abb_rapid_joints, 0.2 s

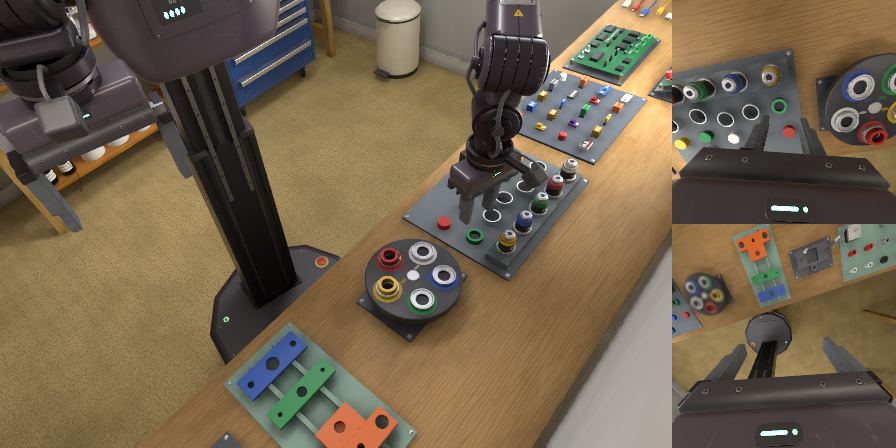R joints -28 136 49 123 -74 38 159, 394 -205 1258, 0 0 -100, 0 -100 0, 110. L joints 85 52 -113 96 -63 -6 131, 458 275 945, 0 -1 -100, -5 -100 1, 42. Torso joints 883. Base. Camera 813 -184 1581, -58 29 -76, 55 83 -10
T_ROB_R: MoveAbsJ [-28.2,135.9,49.4,123.4,-73.9,37.9,159.3], vmax, fine, tool0;
T_ROB_R: g_MoveTo 110.0;
T_ROB_L: MoveAbsJ [85.3,52.1,-113.4,96.0,-62.9,-5.6,130.5], vmax, fine, tool0;
T_ROB_L: g_MoveTo 41.7;
Set_torso [882.9];
Set_base [0.0,0.0,0.0];

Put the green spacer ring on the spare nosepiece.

T_ROB_R: MoveAbsJ [-28.2,135.9,49.4,123.4,-73.9,37.9,159.2], vmax, fine, tool0;
T_ROB_L: MoveAbsJ [84.0,52.4,-113.4,94.9,-62.1,-6.3,131.6], vmax, fine, tool0;
